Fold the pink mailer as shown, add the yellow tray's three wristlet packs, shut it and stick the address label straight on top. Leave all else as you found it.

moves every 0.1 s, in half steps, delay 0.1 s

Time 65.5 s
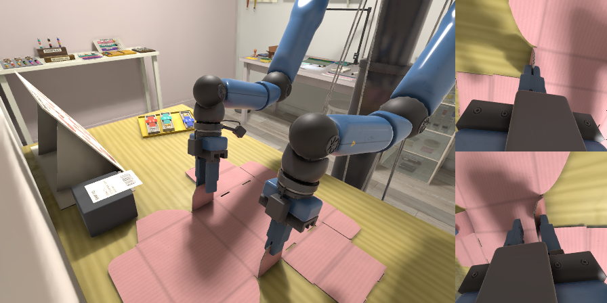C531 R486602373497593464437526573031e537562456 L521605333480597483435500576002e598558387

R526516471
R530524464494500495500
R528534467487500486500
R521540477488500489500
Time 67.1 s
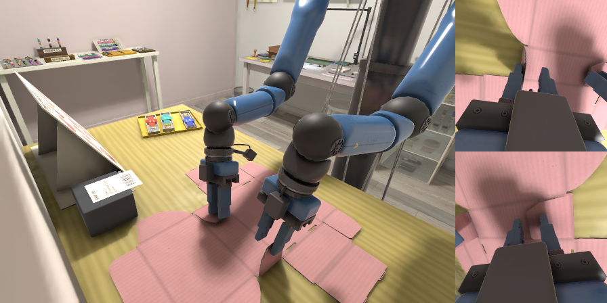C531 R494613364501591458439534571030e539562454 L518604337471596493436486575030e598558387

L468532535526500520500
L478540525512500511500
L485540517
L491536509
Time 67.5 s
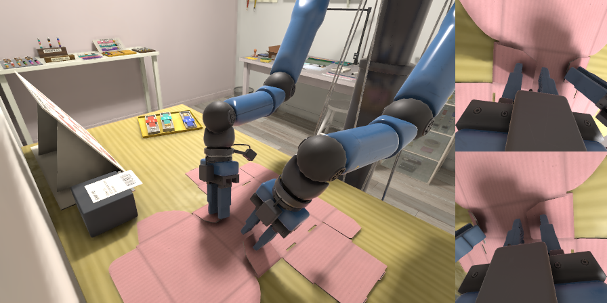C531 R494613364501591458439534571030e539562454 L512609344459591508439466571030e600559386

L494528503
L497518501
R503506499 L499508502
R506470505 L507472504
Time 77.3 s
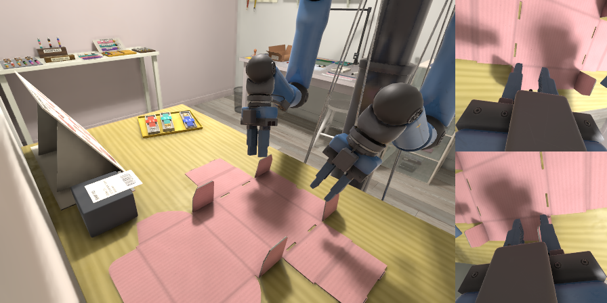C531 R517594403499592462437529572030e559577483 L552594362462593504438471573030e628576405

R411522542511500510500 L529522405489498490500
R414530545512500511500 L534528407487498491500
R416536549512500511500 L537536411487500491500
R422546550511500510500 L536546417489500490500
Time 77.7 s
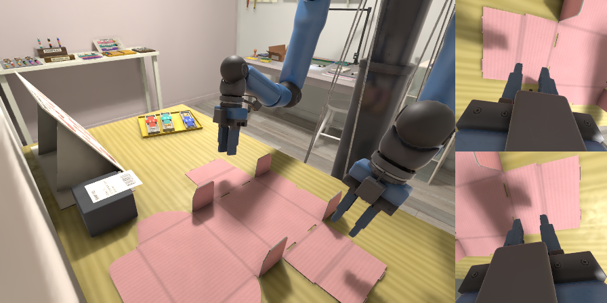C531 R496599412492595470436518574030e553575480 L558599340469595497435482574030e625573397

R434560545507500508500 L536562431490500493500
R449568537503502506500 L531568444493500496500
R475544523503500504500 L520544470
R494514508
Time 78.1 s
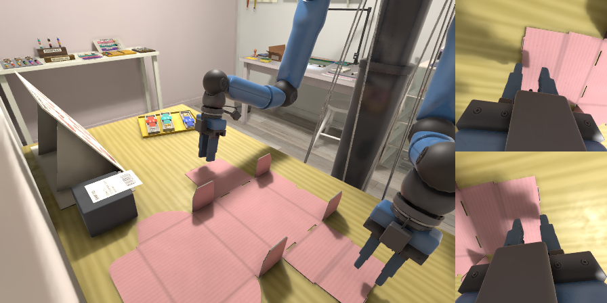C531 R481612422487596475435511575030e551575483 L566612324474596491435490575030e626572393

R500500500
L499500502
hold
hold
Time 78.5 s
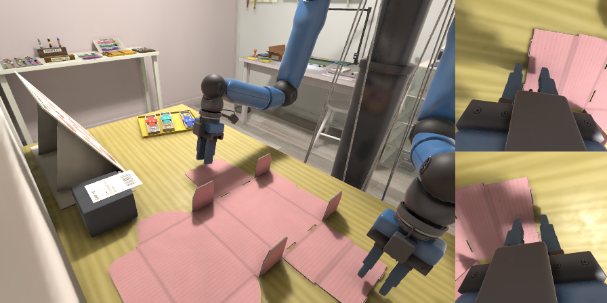C531 R480613423487596476435510575030e551575483 L567613323474596490435490575030e626572393

L499500502
hold
hold
hold
R499514497 L499514502
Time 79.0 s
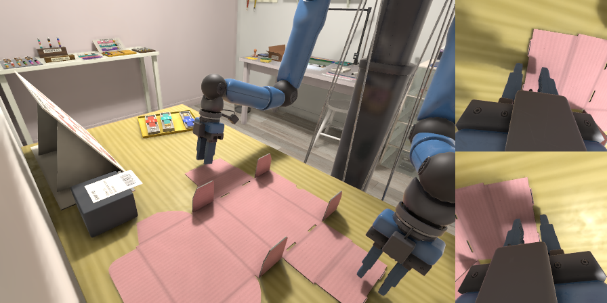C531 R480613423487596476435510575030e551575483 L566613323474596490435490575030e626572393

R499528493 L498526504500498500500
R507520486 L489520512
R515504481 L483506520
R513500484 L487498516
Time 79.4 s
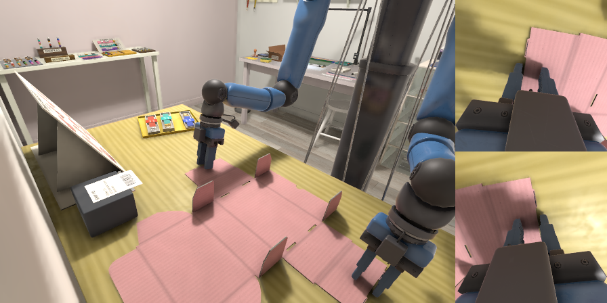C531 R481617421487596476435510575030e551575483 L565617324474596490434490575030e627573394

R507494490 L491494509
R507484490 L491486509
R509472491496498495500 L492474512504502505500
R514460487492498494500 L487462516508502506500
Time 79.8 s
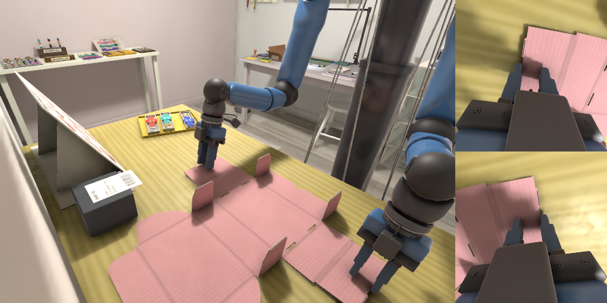C531 R481615420486596477435508575032e551575482 L564614325476596489434492575031e626573394

R519454481490500493500 L483456520510500507500
R523458473491500491500 L477458527510500507500
R522472475493498492500 L478472525508500506500
R499520502491498491500 L502522496512500508500
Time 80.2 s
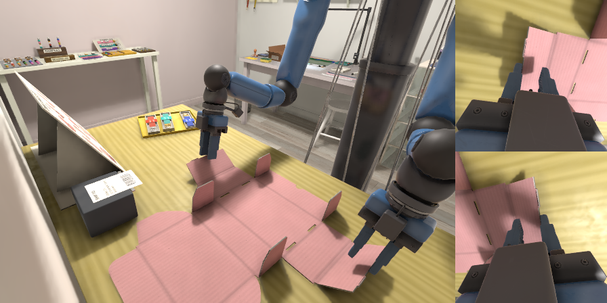C531 R484605417489596473435513575031e549575480 L562604328472596492434487574031e625572393

R474566529488500489500 L527568469512502511500
R477562527489500490500 L523564473511500510500
R490528511492500494500 L510528489506498505500
R506498492492500494500 L495498509506500505500
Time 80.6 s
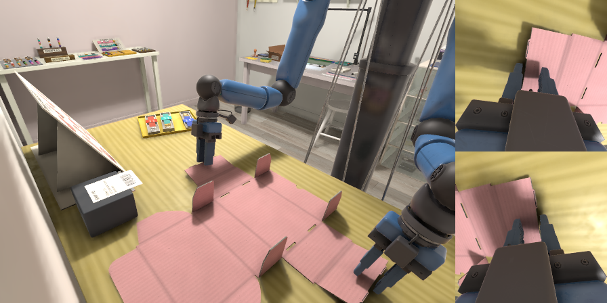C531 R480614421495594467436522573030e549575483 L565615324467594499435478573030e627572391

R522482480490500493500 L483480525511500510500
R524466474484500487500 L476466528517500515500
R530462468477500479482 L472464533524502519483
R532484465476498476500 L470486536524502519500
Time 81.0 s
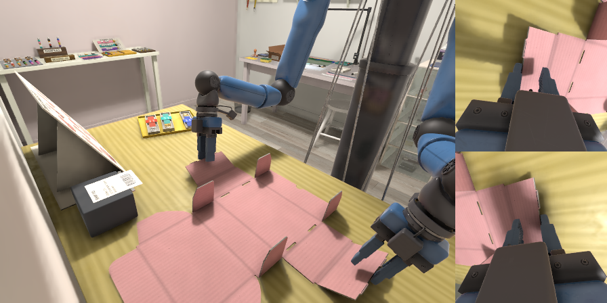C531 R483608418500591459438532571032e548575483 L563608327459591506437468571031e627572390

R526508471481498481469 L473508526520500517470
R513508484488500489500 L485508512514500512500
L494504508
hold
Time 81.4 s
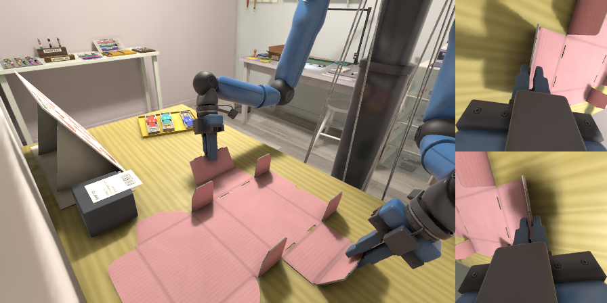C531 R487607414509586449441546567009e548575484 L559607331451586516441454567011e627571389

R505508496 L495508504
R505498496 L495500504
R507486495 L494486508501500498500
R513462489502500501500 L488462514499500497500
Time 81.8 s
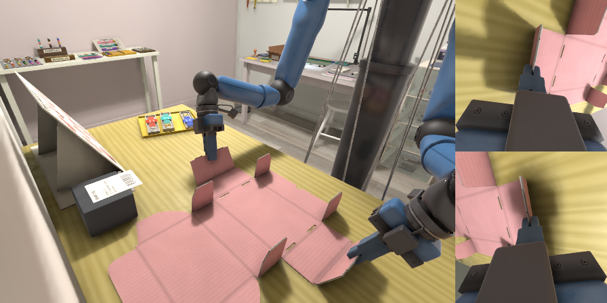C531 R487606414509586449442546567002e548575484 L559606331451586517442454567002e627571389

R520442479505498503500 L481442524496500495500
R534436461512498511500 L466436539488500489500
R546440450520498517500 L454440550481500481500
R555456436528498524500 L444456561474500476500
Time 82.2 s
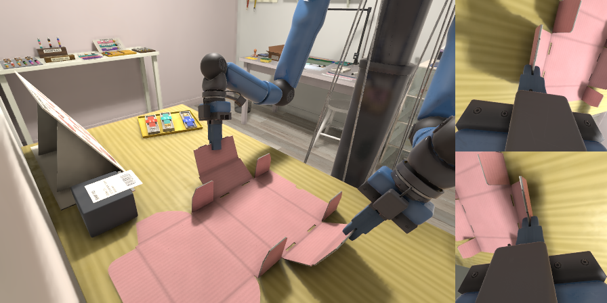C531 R491593409501591458438533571002e547574480 L555593336459591507438467571002e624571390

R558472431533498528500 L439472565468500470500
R559490429534498526500 L437490566468500470500
R554504435530498525522 L441504562473500475522
R533510458519498515500 L463512537484500483500
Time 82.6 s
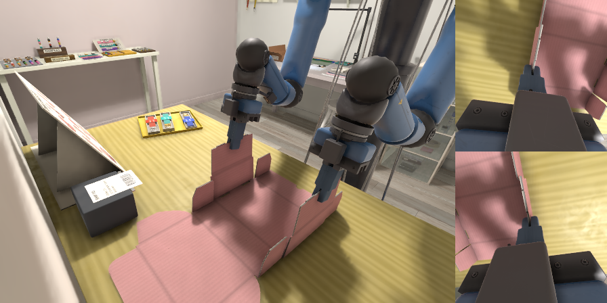C531 R504585395480596482435500576002e550571466 L543585350480596482434500575002e613569397

hold
hold
R500500500498500499500
hold
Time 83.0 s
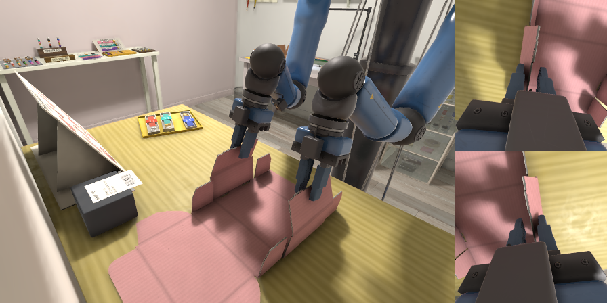C531 R506587392476596488434493575024e552569461 L540587353486597478434507575024e609569400

R502492501497500501500 L502492501499500502500
R495464506490498506500 L505462496495500509500
R496440516482496513514 L502438483491502513514
R528456542485498517500 L472456458500500500500
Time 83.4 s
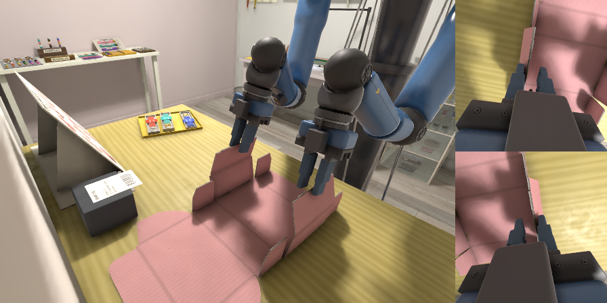C531 R505582393473595482434495575024e552570462 L540582352481595476434506575024e610569400

R561486565491500518500 L441490436512498486500
R564510564490500520500 L436514436515498479500
R553520554485500521500 L447526446516498477500
R549522550483498520500 L454532454515498479500
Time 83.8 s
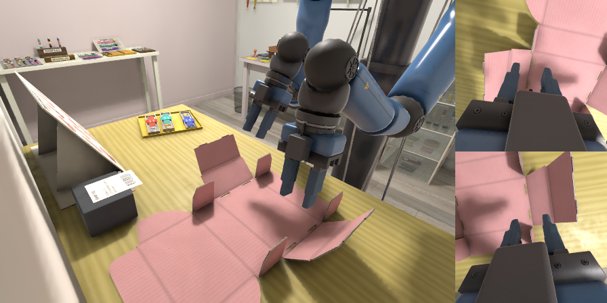C531 R517579405460587473434493575038e562576477 L529581340492598483434507575038e597558389

R548528547483498520500 L465542464514498482500
R546538546482498522500 L475556474510498485500
R543544543481498524500 L480562478508500488500
R537566537477498527500 L487542486505500494500
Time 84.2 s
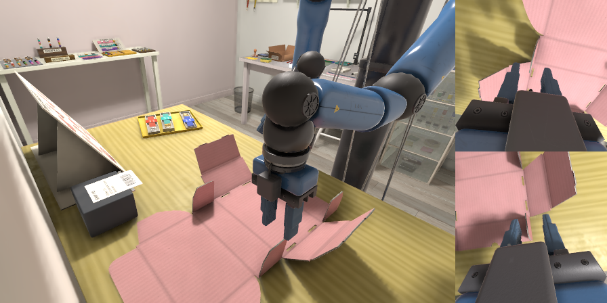C531 R526585415448577462434492575038e572578505 L522589332505600492434509575038e585543380

R527586530475498530500
R518560518483496520500
R509522505
L500502500
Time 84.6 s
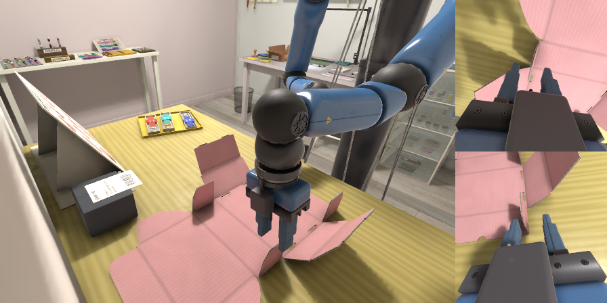C531 R532600421436558450434492575038e570573530 L520594331507600495434509575038e583538378

hold
R496502498 L500504500
R486514484 L497526505
R477530466500502500476 L494552511500500500476
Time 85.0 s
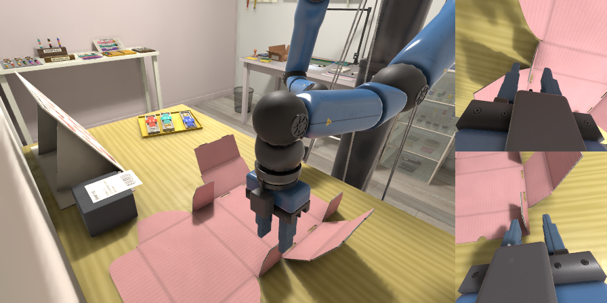C531 R532600420436558450434492575038e570573530 L520596331507600495434509575038e583538378

R475532460 L493556510
R479526467500500500462 L495546506500500500462
R487516482 L498526504
L499508502
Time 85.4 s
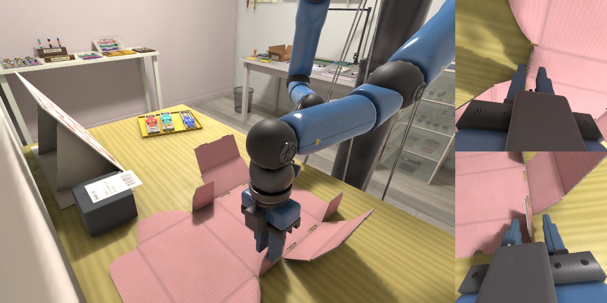C531 R527607413435558451435492575031e572575522 L519606332508600495434509575014e581537378

R500500500
hold
hold
R499500497501500498500 L502506501499500502500
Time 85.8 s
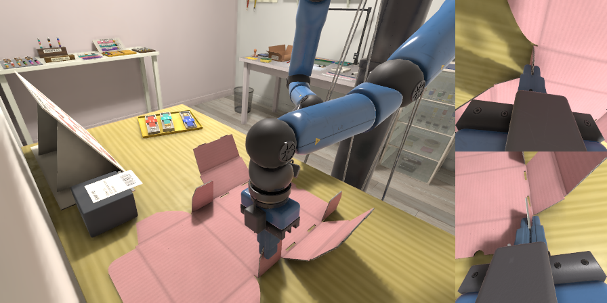C531 R527607413435558451435492575006e573575521 L519606333507600494434509575002e581537378

R494498495511500488500 L504504502494500508500
R489494490521500477500 L506500505486500518500
R486494488527502469500 L510498507481500524500
R481494484534502461500 L512496511475502530500
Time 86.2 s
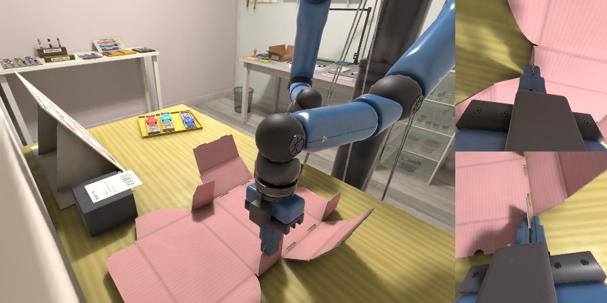C531 R525606412443571458433491574006e573577516 L520605333499599487434509574002e586545382

R479494480537500454500 L516496513471502535500
R476496476542500450500 L517498515468502535500
R473500475545500447500 L517500515468502535500
R475504478534500457500 L515500515475502532500
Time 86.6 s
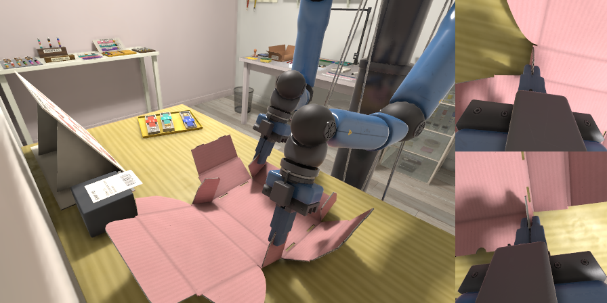C531 R521604408473595484431493572006e567578490 L523602336475590466431508572002e603564394

R480508483516500472520 L514502512481504524500
R486510488505500487500 L509504509489502512500
L503504504496502503500
hold
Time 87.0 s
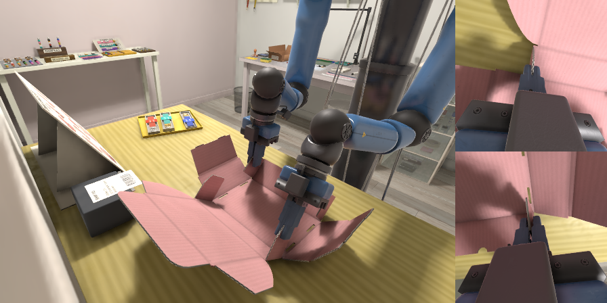C531 R518604405491600496429496571016e557574473 L526602339462580455430506571002e616572403

hold
hold
hold
R505476498493496505500
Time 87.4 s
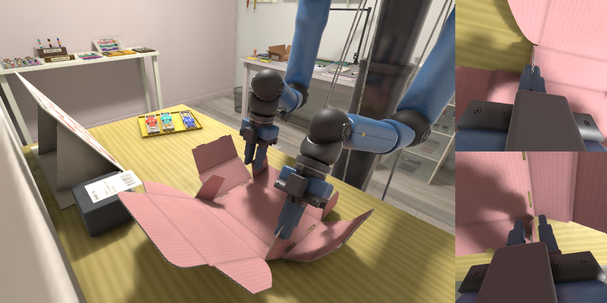C531 R517604405491600496430497571026e557575473 L526602338462581456430507571002e616572403

R513446500485492512500
R530438502486470522500
R548446502497444532500
R564466502507430535500
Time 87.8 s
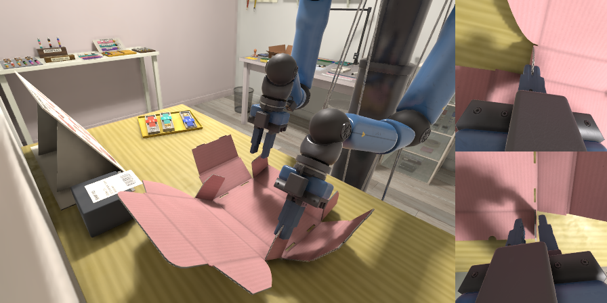C531 R523594405480597485419493558026e561576477 L526602339462581456430507572002e616572403

R572488504512428533500
R572506504507428535500
R572520501497426537500
R567534501492424537500
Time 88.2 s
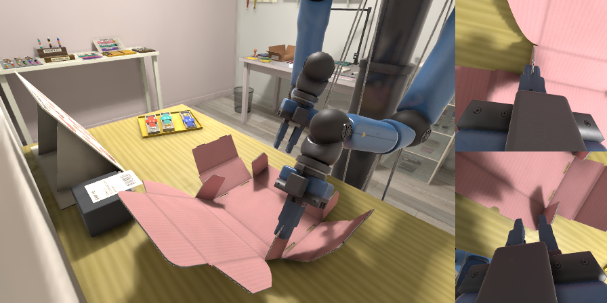C531 R538592406465590474406466507026e568578487 L526602338462581456431506572002e616572403

R562544498490424537500
R547556488488424537500
R528564476488424537500
R513546480491446527500
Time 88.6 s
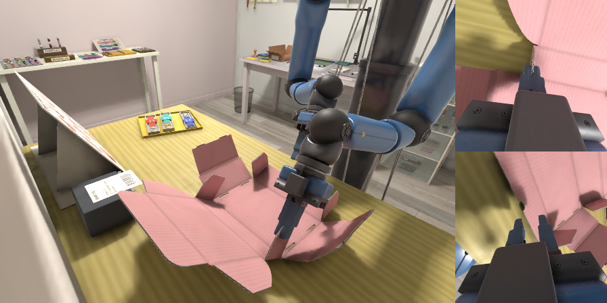C531 R551602404465576446431439460026e570578511 L526602339462581456430507572002e616572403

R504520493
hold
hold
R498500499500500500500
hold
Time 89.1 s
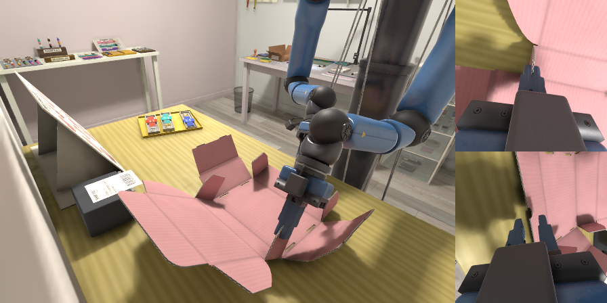C531 R552607402468571438444433452026e570576518 L526602339462581456431506572002e616572403

R496506495
R485526490501498498500
R475534483500498500487
R466516474
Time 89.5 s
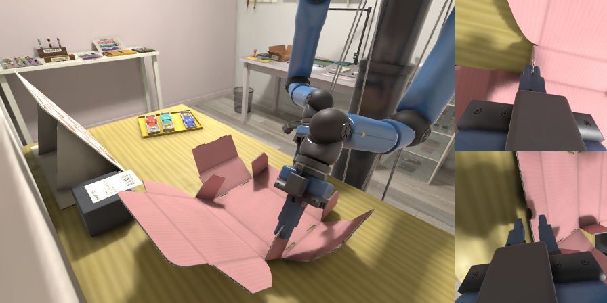C531 R550609401469572438444433451026e571576517 L526602339462581456430507572002e616572403

R465494468
R469484473
R477484479500500500482
R488490489
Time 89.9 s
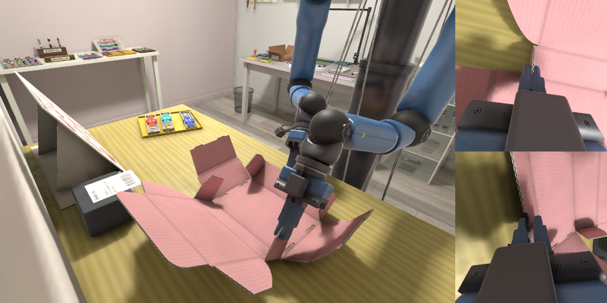C531 R543609395469572438444433451007e572578511 L525602338461580455430506571002e616572403

hold
hold
R497502496505502494500
R490496493519502476500
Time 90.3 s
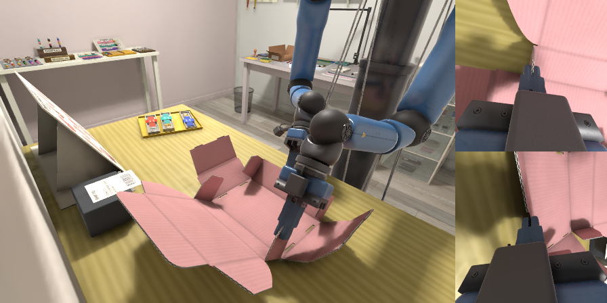C531 R542608394469571437445433451003e572578509 L525602338461580455430506571002e616572403

R485492485534502461500 L503506504
R481494481544502450500
R477500479549502444500
R477508479547502448500
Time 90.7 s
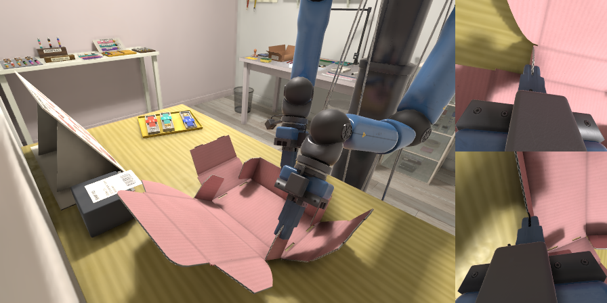C531 R538605391494591459430467437003e568578490 L526602338461580455430506571002e616572403

R483516485537502458500
R493518492521502477500
R500520500
hold
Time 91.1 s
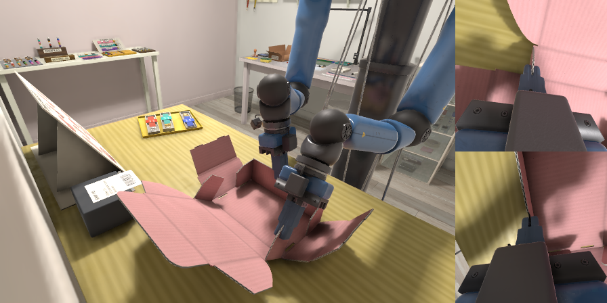C531 R535604388516596479426498433003e557573469 L526602338461580455430506571002e616572403

hold
L492510494517500480518
L481514484534498461500
L480516483539500455500
